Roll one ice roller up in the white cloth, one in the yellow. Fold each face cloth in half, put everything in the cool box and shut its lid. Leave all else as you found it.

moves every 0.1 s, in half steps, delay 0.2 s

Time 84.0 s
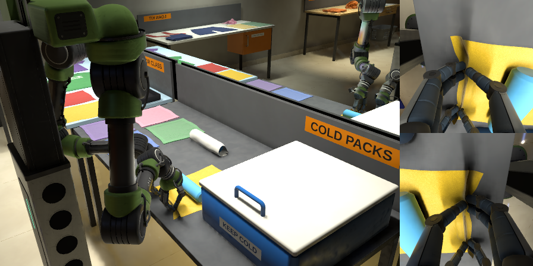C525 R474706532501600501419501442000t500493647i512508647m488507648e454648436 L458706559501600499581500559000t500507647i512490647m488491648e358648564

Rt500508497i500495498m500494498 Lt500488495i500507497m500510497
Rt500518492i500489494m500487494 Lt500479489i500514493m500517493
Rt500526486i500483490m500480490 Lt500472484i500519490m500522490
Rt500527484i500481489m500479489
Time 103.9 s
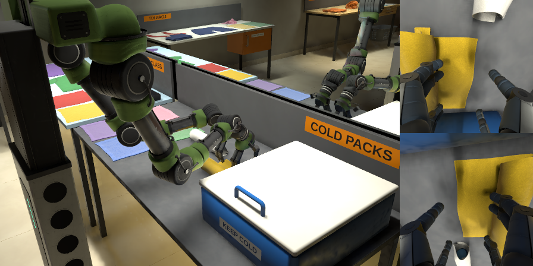C525 R549695586508599506419510442085t500448645i512550647m488550646e479646502 L533695611508599506581490558084t500551645i512450647m488449647e431644571

R514510508
L506504506
hold
R498500499 L498500499
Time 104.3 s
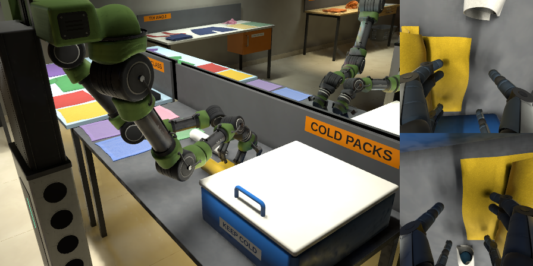C525 R552697588508599506419510442085t500448645i512550647m488550646e482644504 L536698613508600506581490558084t500551645i512450647m488450647e435642572

hold
hold
R498490499497500505500 L498490499495500504500
R497482498494500510500 L498480499492498509500
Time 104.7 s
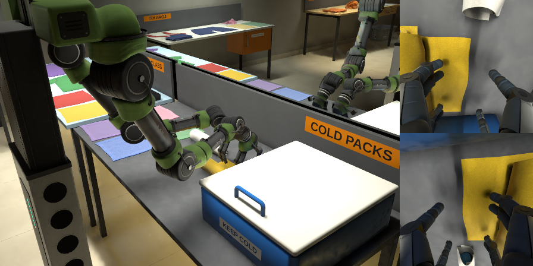C525 R552698588509599506419510442085t500448645i512550647m488550646e482644505 L536698614508599506581490558084t500551645i512450647m488450647e435642573

R493472496492498514500 L497470498490500513500
R490468494490498513500 L493466493490500513500
R480466487492500509500 L481466486492500509500
R469468478 L470468477
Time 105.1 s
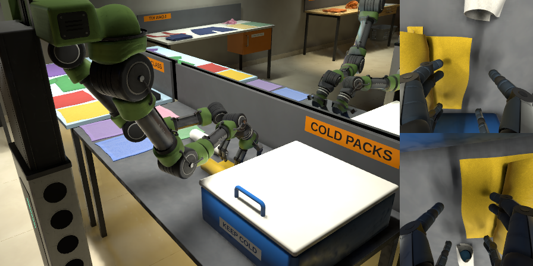C525 R552695588504600503419505441085t500448645i512550647m488550646e483643506 L536695613503600503581496559084t500551645i512450647m488450647e437641574

R458476469498500503500 L460476470
R451486465 L453484466
R453494466 L453494466
R456504468 L456502468
